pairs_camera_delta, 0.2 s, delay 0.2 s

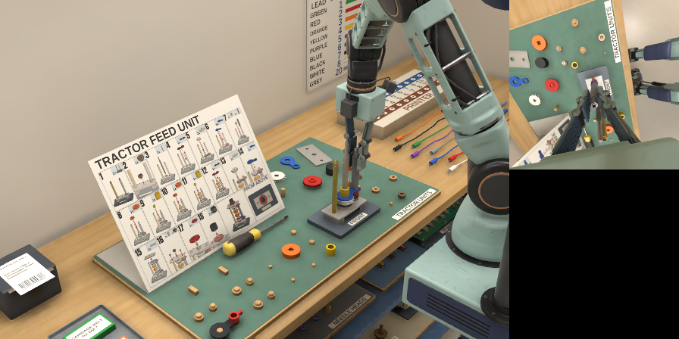R 236 -23 1556, 2 86 52, 71 35 -61, 17. Base. Camera 1748, -4 -86 -52

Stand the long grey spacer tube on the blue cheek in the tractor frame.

position x=-1 y=+1 z=+1 rotation rx=+0.4 ry=-0.2 rz=+0.3 grip=+13
